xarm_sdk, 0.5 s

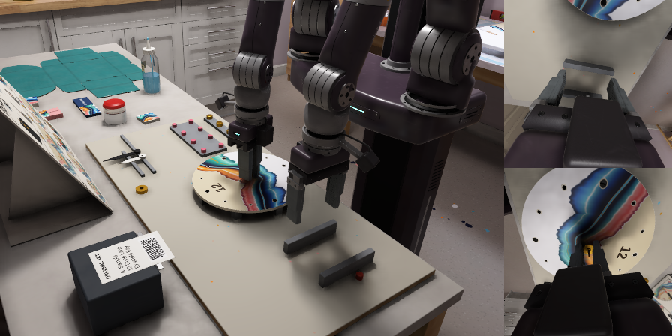R 388 7 57, 1 0 -100, 93 35 1, 20. L 394 218 94, 1 0 -100, -100 0 -1, 80. Base. Camera 862 685 562, -50 -70 -51, -83 56 3
right.set_servo_cartesian([388.5, 7.2, 57.1, 179.5, -0.1, 110.8])
right.set_gripper_position(179)
left.set_servo_cartesian([393.7, 218.1, 93.7, -179.4, 0.0, -90.2])
left.set_gripper_position(721)
base.move(0.0, 0.0, 0.0)

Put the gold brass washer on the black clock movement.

right.set_servo_cartesian([388.4, 6.9, 47.7, 179.5, -0.1, 110.8])
right.set_gripper_position(134)
left.set_servo_cartesian([393.6, 218.2, 93.7, -179.4, 0.0, -90.2])
base.move(0.0, -0.1, 0.0)
